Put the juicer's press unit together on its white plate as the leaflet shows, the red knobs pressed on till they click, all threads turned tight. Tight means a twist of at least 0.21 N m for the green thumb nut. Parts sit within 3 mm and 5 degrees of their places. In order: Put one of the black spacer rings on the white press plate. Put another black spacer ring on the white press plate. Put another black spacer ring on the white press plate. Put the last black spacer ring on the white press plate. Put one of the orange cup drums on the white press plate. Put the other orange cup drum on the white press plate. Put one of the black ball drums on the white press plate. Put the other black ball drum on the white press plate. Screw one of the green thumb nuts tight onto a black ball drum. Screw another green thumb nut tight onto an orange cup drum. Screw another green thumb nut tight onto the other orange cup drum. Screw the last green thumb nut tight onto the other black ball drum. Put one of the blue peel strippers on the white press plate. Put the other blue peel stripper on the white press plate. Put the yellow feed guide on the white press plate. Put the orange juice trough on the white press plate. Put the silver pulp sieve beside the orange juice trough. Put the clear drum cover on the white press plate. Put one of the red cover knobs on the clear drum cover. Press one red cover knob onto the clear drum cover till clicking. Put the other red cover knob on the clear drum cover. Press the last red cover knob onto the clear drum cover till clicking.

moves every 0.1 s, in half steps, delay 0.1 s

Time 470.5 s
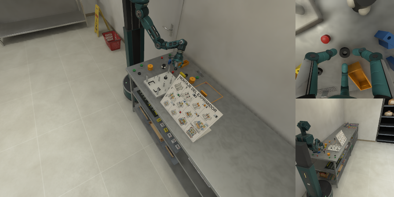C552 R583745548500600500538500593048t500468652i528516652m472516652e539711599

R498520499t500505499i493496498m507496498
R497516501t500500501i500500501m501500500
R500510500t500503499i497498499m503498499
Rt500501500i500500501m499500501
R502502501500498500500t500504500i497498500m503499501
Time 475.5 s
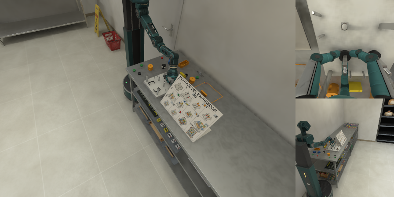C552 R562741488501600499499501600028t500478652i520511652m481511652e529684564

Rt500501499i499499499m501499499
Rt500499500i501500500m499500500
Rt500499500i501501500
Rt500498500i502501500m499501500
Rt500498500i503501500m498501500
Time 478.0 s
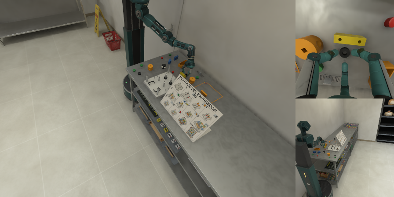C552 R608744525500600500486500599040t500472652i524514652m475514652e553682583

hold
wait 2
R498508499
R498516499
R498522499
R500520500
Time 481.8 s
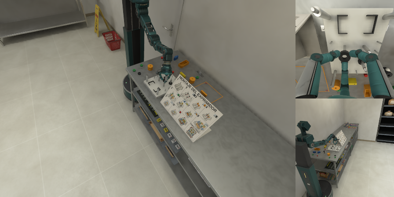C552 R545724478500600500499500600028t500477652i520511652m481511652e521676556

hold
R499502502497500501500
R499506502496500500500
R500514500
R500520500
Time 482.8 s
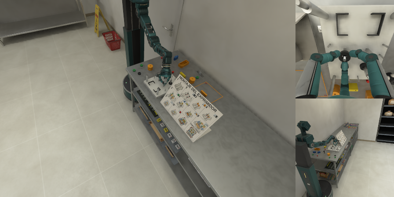C552 R545732478500600498499502600028t500478652i520511652m481511652e520680558

R500536500i495495497m505496497
R500532500i495495497m505496497
R500526500i495496498m505496498
R500516500i495496498m505496498
R500508500i495496498m505496498
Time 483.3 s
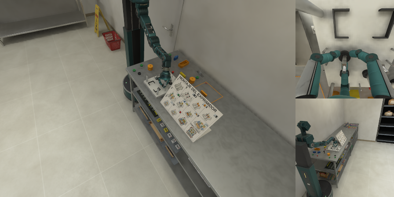C552 R545741478500600498499502600028t500478652i520511652m481511652e520681558

Ri495495498m505496498
Ri495495498m505496498
Ri495495498m505496498
Ri495495498m505496498
Rt500504498i496496498m504497498
Rt500501499i499499499m501499499
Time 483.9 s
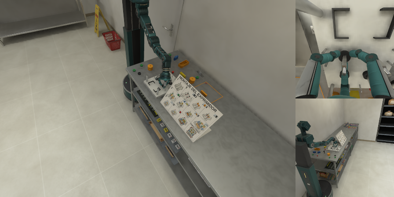C552 R545741478500600498499502600028t500478652i520511652m480511652e520681558

Rt500499500i501500500m499500500
Rt500499500i501501500m499501500
Rt500498500i502501500m498501500
Rt500497500i502501500m498501500
R500496500i502501500m498501500
R496474503t500493500i506503500m494503500
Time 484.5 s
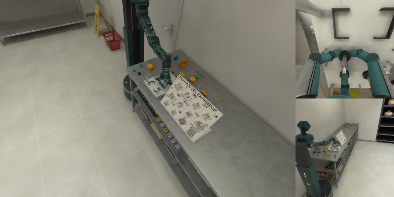C552 R545741478500600498499502600033t500475652i522513652m478513652e520681558

R491450509
R473440522500504500500
R454442539500506500500
R439446551502508501500
R431448561503510499500
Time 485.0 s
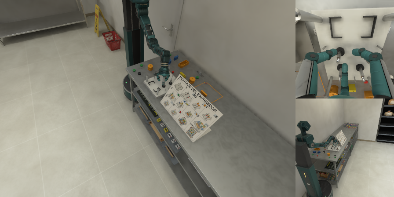C552 R539730482500600497502503600046t500468652i527516652m473516652e517689561

R422460565503512499500
R417478569502512501500
R414492572504514502500
R414500572504516502500
R417518569504516500500
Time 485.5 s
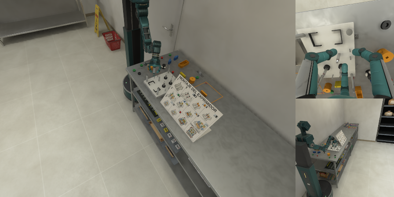C552 R519721499500600498512502599047t500468652i527516652m473516652e508704569

R422540565504516500500
R426558562504516502500
R428566559502518501500
R434566555502518501500
R438562553502516501500
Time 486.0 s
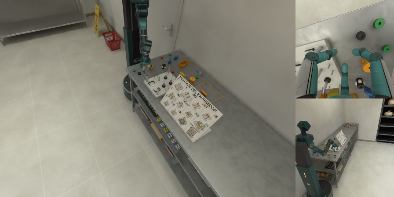C552 R499731516500600499527501596047t500468652i527516652m473516652e497718583

R447552544502514501500
R460540533500510500500
R476524519500506500500
R492510507
hold
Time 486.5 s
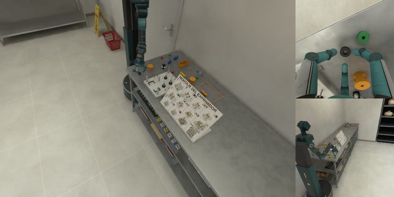C552 R487744527500600499537500593047t500468652i527516652m473516652e492725596

hold
R500502500
R500510500
R500518500t500502500i498499500m502499500
R500522500t500501500
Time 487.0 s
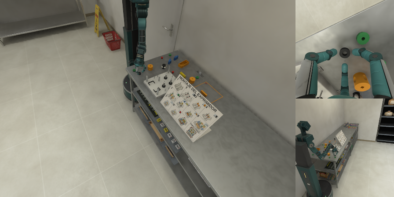C552 R487745527500600500537500593047t500468652i527516652m473516652e492726597

R500520500t500505499i493496498m506496498
R501514498t500503500i498499500m502499500
R501508498i497498499m503498499
R500504500t500500501i500500501m499501501
Rt500503501i497499501m502499501
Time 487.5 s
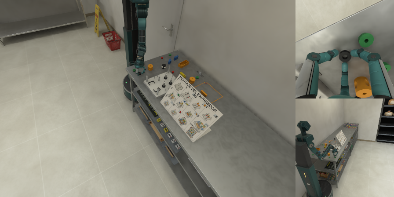C552 R487749527500600500537500593038t500472652i523513652m477514651e492727599

Rt500504500m502499501
Rt500505500i497498501m503498501
Rt500505500i496498500m504498500
Rt500505500i496498500m504498500
Rt500501500i499500500m505497500
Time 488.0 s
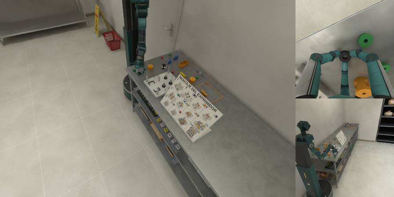C552 R487749527500600500537500593030t500478653i520512653m479512653e492727599

R503500499t500502499i496498499m504498499
R510482494t500505497i492495496m507496496
R521460486t500506497
R543446471500498500500t500504499i495497498m504498498
R566444458502496501500t500503499
R579446450
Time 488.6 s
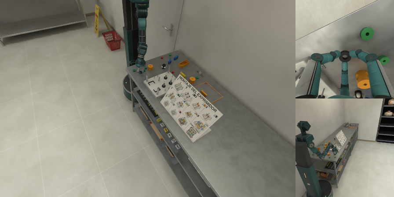C552 R491742524500600500537500593028t500478652i520511652m480511652e494724593

R583446447500498500500
R581450446
R581452446
R583458447m505497498
R586464446498502499500t500504498i494496497
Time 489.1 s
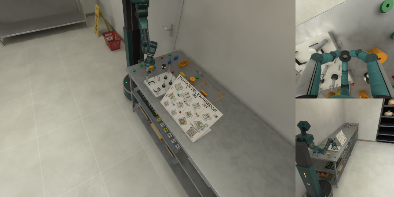C552 R513728510500600500535500594029t500478652i520512652m480511652e505711576

R583472447
R577480450498504499500i494496497
R557496462t500505498i493496497m506497497
R538510475
R517514489
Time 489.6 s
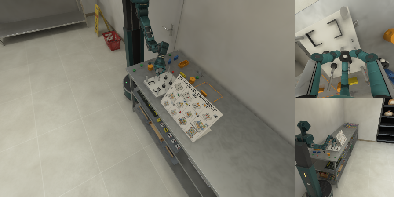C552 R533722497500600500537500593028t500478652i520511652m480511652e517697566

Rm506497498
hold
hold
R498502499501500503500
R499506497503500504500
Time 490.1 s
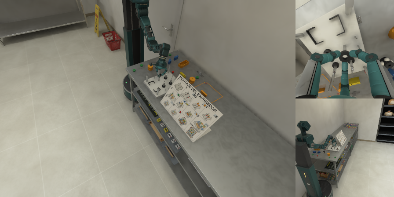C552 R535724495500600500537500593028t500478652i520511652m480511652e518696566

R499512497
R501518498502502501500
R500526500
R500528500
R499534502
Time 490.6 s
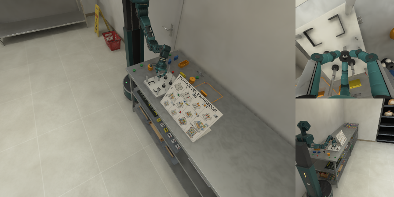C552 R535728495498600501538499593028t500478652i520511652m480511652e519696566

R500536500
R500538500
R500536500
R500532500
R500526500
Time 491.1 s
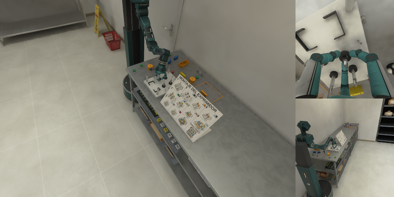C552 R535737495498600501538499593028t500478652i520511652m480511652e518699568

R500516500
R500508500
hold
R500502500
hold
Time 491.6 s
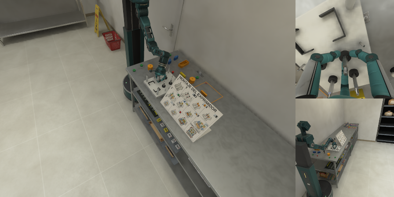C552 R535741495498600501538499593028t500478652i520511652m480511652e517700569

hold
Rt500504499i495496498m505498498
R500500500500498500500t500501500i498499500m502499500
Rt500499500i501500500m499500500
Rt500499500i501501500m499501500
Rt500498500i501501500m498501500
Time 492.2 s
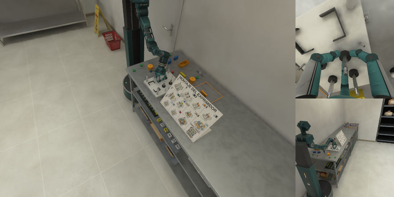C552 R535741495498600501537499593030t500477652i521512653m480512652e517700569

R500496500t500501500i499499500m501500500
R499474502t500497500i502501500m497501500
R497448505t500491500i507504500m493504500
R490428527500494500500t500485500i512507500m488507500
R480428550500490500500t500483500i514508500m485508500
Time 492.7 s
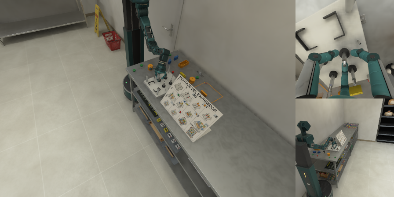C552 R534734496499600501537500593040t500471652i525514653m476514652e517699569

R470458577500484500500
R463494594500480500500
R460516604503478499500
R459522603503478499500
R459524601503480499500
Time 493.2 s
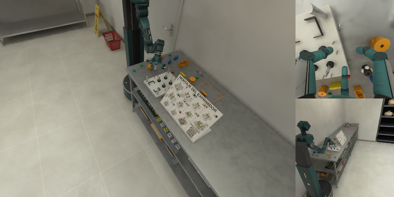C552 R526728518499600500521500598069t500457652i537521653m463521652e512712579

R459524601502480501500
R461524597502480501500
R465524590501482498500
R473522572501486498500
R482520547502492501500
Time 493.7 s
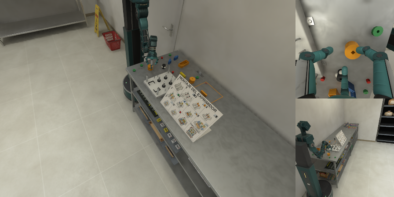C552 R516734542500600499504501600069t500457652i537521653m463522652e503726599

R490514522502496501500
hold
R500500500
hold
R500502500
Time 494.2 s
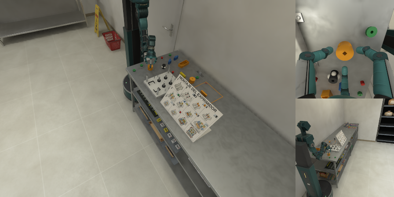C552 R515736547500600500502500600069t500457652i537521653m463522652e500728605

R500512500
R500524500t500503500i497498500m502499500
R500528500t500502500i497498499
R500528500t500506499i492495498m507496499
R500520500t500501500i499500500m501500500
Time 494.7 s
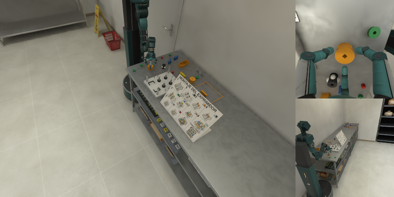C552 R515741547500600500502500600065t500459652i535520652m464521652e499729608

R500512500t500504499i495497499m505497499
Rt500501501i500500501m501500501
R500502500500498500500t500504501i497498501m503498501
Rt500504501i497498501m503498501
Rt500505500i496498500m504498500
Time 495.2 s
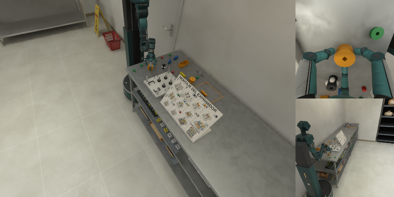C552 R515743547500600500501500600056t500463653i531518653m468518653e498730610

Rt500503500i499500500m505497500
R501496498t500503499i496498499m504498499
R507478490500504500500t500508498i490494497m509495497
R519458478500510500500t500512496i485491494m514492494
R539450457500520500500t500512496i484491494m514492494
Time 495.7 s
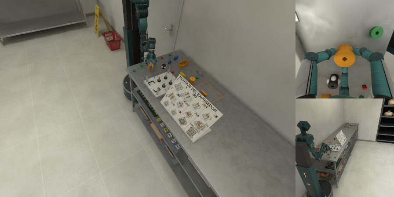C552 R516740545500600500503500600051t500466653i529517653m471517653e499729608

R555450439500530500500m514492495
R564450428500534500500
R565450426500536500500
R566450429500536500500
R565450430500536500500
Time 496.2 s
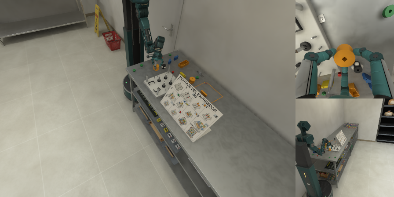C552 R530727529500600501530499595050t500466652i529517652m471517652e513718588

R562452431498538499500
R560456430498538499500
R557466435500536500500
R552478442500532500500
R540498456498524499500
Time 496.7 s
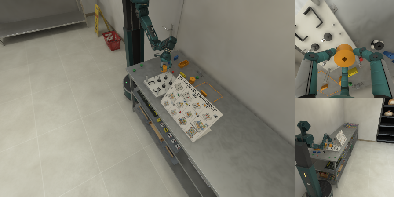C552 R546716511500600501560499580050t500466652i529517652m471517652e527697572

R528514469498516499500
R513514484
R505506496500504500500
R500500500
hold
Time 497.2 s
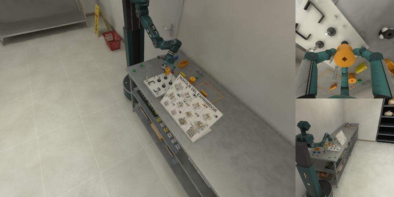C552 R552718505500600501569499573050t500466652i529517652m471517652e531688568

hold
R499502502497500501500
R499506502
R500512500499500502500
R500516500
R500520500
